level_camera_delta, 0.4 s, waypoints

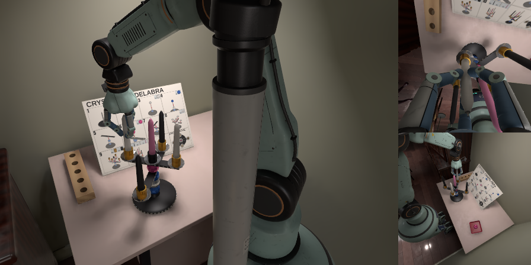R -198 480 634, 1 100 1, 98 -1 20, 11, tips 0 -11 146, 13 7 145, -13 8 146. Base. Camera 769, 4 59 80, 100 -7 0

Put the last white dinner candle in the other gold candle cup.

R501501499500500500489t500504498i492497497m508496496 B500500500
